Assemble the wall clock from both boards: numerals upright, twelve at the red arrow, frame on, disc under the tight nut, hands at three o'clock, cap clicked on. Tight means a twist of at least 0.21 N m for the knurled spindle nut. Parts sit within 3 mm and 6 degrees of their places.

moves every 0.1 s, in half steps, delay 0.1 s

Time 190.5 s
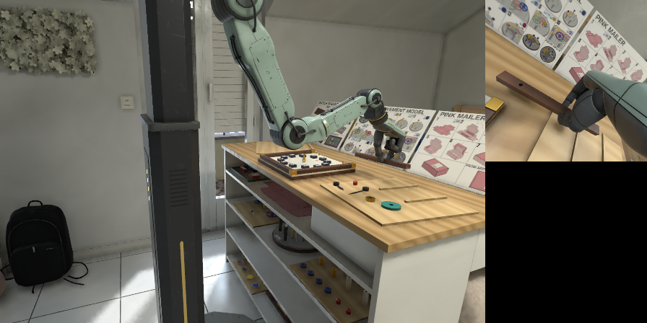C515 R636570535501600499595500530006t519538648i521573649m508554576r486552567e535539485

R439500605503496501500
R441500605503496501500
R442500607501496502500
R440500607500496500500
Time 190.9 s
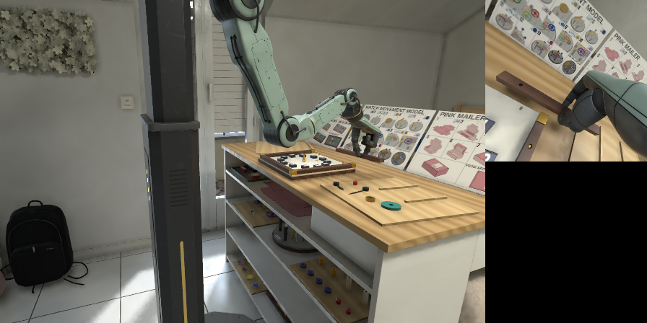C515 R623571559500600499595500532006t519538648i521573649m508554576r486552567e531538493

R439500605500496500500
R442508600
R448512592503498501500
R461516567503496501500
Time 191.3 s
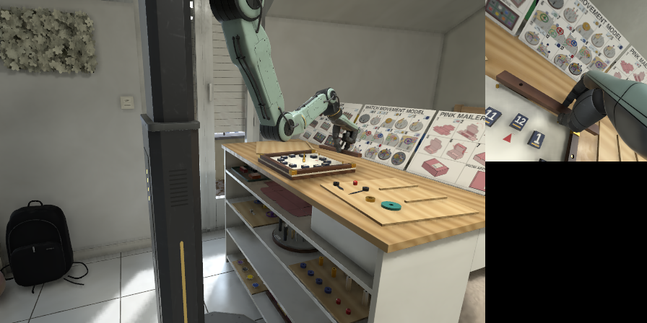C515 R610572581500600499594500534006t519538648i521573649m508554576r486552567e529535503

R478514543
R489514518
R497510503
hold
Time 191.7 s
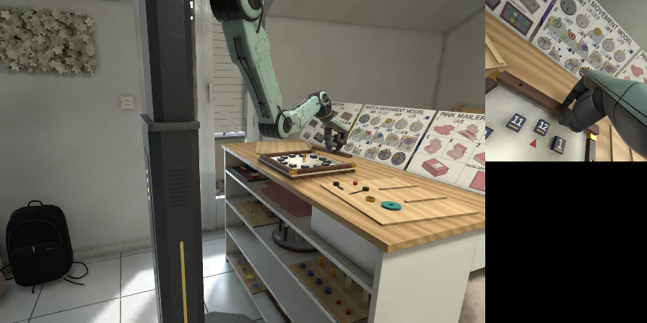C515 R607575587500600500593500535006t519538648i521573649m508554576r486552567e528534505

R502502499
hold
hold
hold
R499502496501502496500
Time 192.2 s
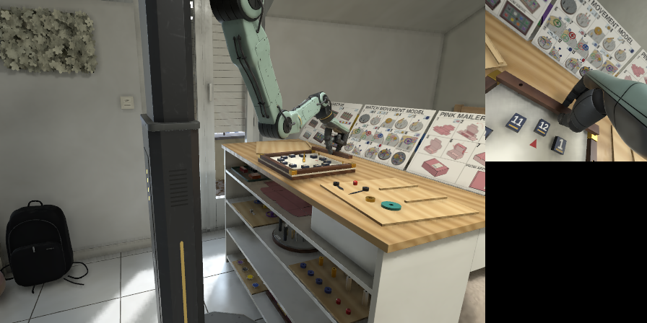C515 R607576587500600500593500536006t519538648i521573649m508554576r486552567e528534505

R500506494500504494500
R498510494
R499510498
R501510502
